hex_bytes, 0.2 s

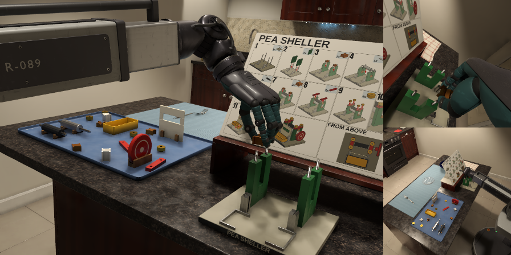R 155 209 668, 15 99 -3, 73 -13 -68, 17, tips 16 32 121, 22 64 123, 5 65 123, -13 76 120, -28 82 106. Base. Camera 381, 2 29 96, 100 -7 0

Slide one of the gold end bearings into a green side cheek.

8F37748AA785896701F99800800800800800800800800800800800800800800800800800800
